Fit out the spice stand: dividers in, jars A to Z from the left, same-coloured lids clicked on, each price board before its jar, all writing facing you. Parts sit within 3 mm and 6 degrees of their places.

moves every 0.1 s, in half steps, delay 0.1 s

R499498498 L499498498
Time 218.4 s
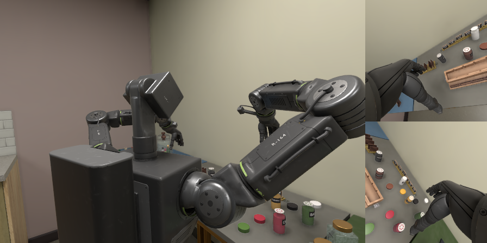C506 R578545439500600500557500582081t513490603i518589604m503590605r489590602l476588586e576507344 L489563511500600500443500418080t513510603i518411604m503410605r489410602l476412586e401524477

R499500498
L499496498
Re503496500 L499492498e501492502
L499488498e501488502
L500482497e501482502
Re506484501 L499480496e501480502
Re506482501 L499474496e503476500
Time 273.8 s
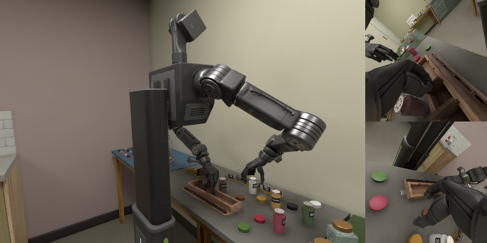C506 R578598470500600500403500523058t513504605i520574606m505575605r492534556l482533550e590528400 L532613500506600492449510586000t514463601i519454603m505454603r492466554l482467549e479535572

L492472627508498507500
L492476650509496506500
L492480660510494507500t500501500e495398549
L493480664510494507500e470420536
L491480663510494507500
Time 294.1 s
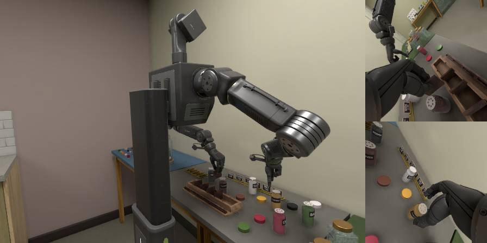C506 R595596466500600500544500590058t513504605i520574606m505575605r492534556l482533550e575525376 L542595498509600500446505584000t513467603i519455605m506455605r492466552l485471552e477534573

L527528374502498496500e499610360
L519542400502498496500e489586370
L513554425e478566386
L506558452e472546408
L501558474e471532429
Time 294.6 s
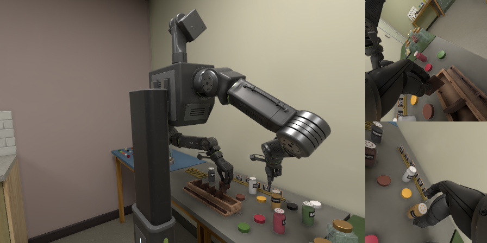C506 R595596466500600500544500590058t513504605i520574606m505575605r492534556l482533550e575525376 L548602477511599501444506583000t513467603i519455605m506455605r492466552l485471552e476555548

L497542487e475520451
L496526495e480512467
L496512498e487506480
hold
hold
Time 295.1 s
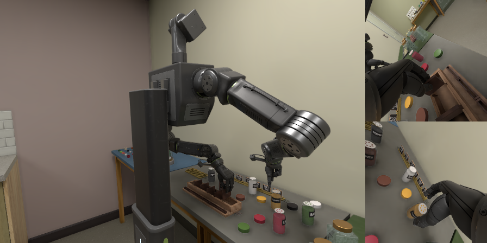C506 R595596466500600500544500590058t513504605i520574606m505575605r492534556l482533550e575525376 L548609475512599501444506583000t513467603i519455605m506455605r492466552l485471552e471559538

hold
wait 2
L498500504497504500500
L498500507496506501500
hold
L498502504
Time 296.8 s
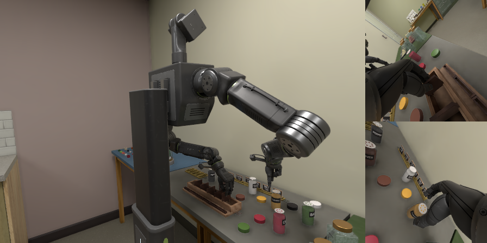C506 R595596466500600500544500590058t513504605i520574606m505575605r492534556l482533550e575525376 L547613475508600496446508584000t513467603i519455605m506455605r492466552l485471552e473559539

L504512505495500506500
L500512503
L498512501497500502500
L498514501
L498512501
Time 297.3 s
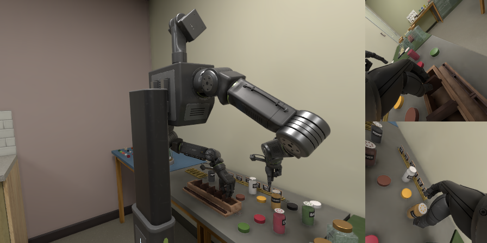C506 R595596466500600500544500590058t513504605i520574606m505575605r492534556l482533550e575525376 L548616476503600493446508584000t513467603i519455605m506455605r492466552l485471552e475559539

hold
hold
hold
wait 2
R498502501500486500500 L497500500t504472485i497515493m498513493
R501504502500470500500 L497502500t501488495i499506497m499506497l500500501
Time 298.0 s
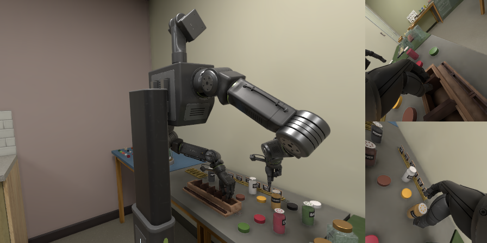C506 R595596466500600500544500590058t513504605i520574606m505575605r492534556l482533550e575525376 L548618476503600492446508584000t513467603i519455605m506455605r492466552l485471552e475559539

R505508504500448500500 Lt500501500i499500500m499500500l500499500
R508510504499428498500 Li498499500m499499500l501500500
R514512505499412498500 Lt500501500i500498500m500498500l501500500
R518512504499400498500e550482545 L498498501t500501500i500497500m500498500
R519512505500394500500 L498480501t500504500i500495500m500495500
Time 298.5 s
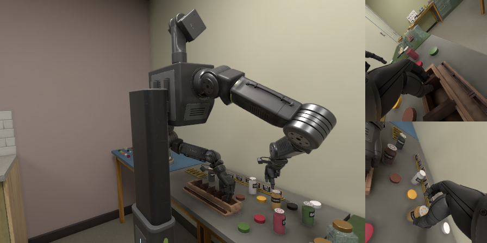C506 R596599466500600499510501600058t513504605i520574606m505575605r492534556l482533550e582520379 L548618476503600492446508584004t513470604i520453605m506453605r492466552l485471552e475559538

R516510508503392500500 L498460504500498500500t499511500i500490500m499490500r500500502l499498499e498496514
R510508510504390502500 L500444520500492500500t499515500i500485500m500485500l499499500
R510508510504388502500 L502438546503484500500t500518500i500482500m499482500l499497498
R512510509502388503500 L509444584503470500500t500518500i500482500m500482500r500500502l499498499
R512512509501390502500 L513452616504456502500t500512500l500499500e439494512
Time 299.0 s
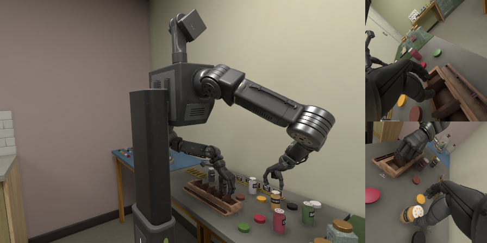C506 R600602467501600499442501581058t513504605i520574606m505575605r492534556l482533550e589523391 L548611478503600493443508582033t513484604i520437605m506438605r492466553l483470551e474558541

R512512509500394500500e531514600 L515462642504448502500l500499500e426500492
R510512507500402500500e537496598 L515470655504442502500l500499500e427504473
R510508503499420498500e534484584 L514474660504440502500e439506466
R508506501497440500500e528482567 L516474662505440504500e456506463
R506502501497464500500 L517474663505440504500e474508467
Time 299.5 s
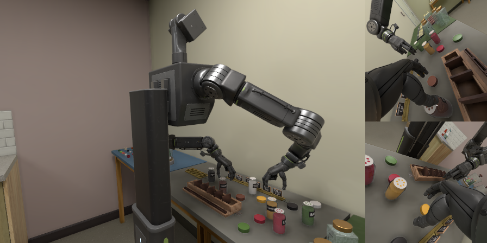C506 R602604469500600501403500525058t513504605i520574606m505575605r492534556l482533550e595525408 L552603504504600495419506559057t512496604i520426605m506426605r492466555l482468551e462557541

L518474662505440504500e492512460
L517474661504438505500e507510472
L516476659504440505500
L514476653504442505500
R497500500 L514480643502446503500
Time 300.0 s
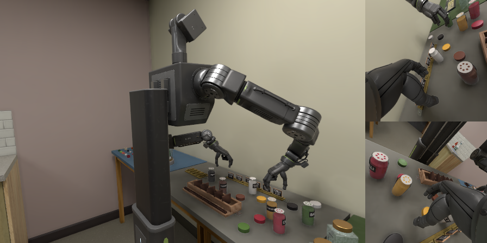C506 R603605469500600500400500510058t513504605i520574606m505575605r492534556l482533550e597524414 L556598536502600499403502522058t512496604i520426605m506426605r492466555l482468551e459559535

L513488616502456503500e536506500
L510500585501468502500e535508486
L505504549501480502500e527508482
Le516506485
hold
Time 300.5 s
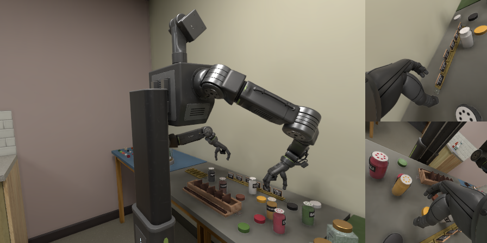C506 R603605469500600500400500510058t513504605i520574606m505575605r492534556l482533550e597524414 L559596558500600499400500495058t512496604i520426605m506426605r492466555l482468551e465560535

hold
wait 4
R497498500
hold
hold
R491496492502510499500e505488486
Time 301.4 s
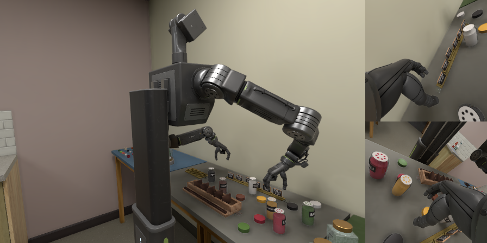C506 R603605469500600500400500510058t513504605i520574606m505575605r492534556l482533550e597524414 L559596559500600500400500493058t512496604i520426605m506426605r492466555l482468551e466560534

R484494482502522499500
R473490465500542500500
R465486451500558500500
R457482437501576502500
R451482429501584502500
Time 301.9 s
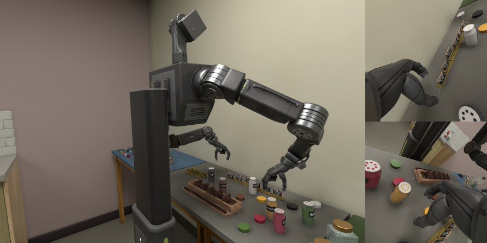C506 R599603464501600500405501532058t513504605i520574606m505575605r492534556l482533550e596521405 L559596559500600500400500493058t512496604i520426605m506426605r492466555l482468551e466560534

R450486432503584500500
R454492440501576502500
R467506457501554502500
R481520475501532502500
R490522490
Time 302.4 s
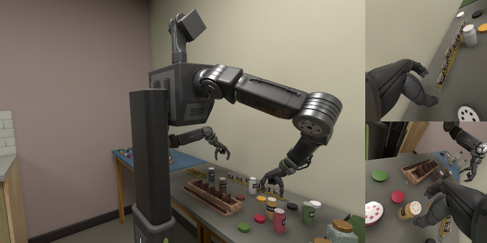C506 R591602452500600500432500573058t513504605i520574606m505575605r492534556l482533550e589513383 L559596558500600500400500493058t512496604i520426605m506426605r492466555l482468551e466560534

hold
hold
R497500500
hold
hold
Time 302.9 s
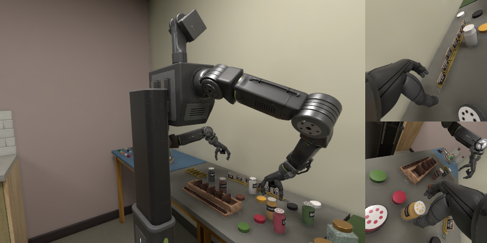C506 R591605451500600501435499576058t513504605i520574606m505575605r492534556l482533550e588514382 L559596559500600500400500493058t512496604i520426605m506426605r492466555l482468551e466560534

R497510500t500501500i500498500m500497500
R498522501t500503500i500496500m500495500
R498528501m500495500
R498526501t500504500i500496500m500495500
R497516500t500503500i500496500m500495500
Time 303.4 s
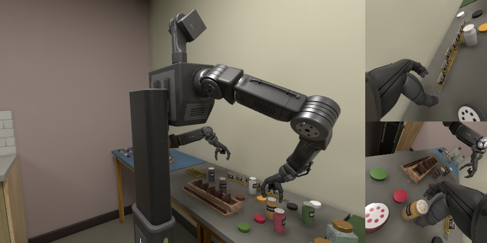C506 R591608451500600501435499576052t513506605i520571606m505570605r492534556l482533550e588516383 L559596559500600500400500493058t512496604i520426605m506426605r492466555l482468551e466560534

Rt500503500i500496500m500495500
R497502500t500503500i500495500m500495500
Rt500504500i500495500m500495500
Rt500504500i500495500m500495500
Rt500504500i500494500m500495500
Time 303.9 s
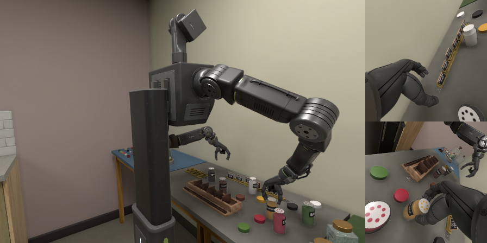C506 R591610451500600501435500576040t513511605i520564606m505563605r492534556l482533550e588517384 L559596559500600500400500493058t512496604i520426605m506426605r492466555l482468551e466560534

Rt500504500i500494500m500499500
Rt500505500i500494500
Rt500505499i500497499m500497499
Rt501518496i499491497m500490497r500500498l500500498
Rt503529491i498485495m500485494
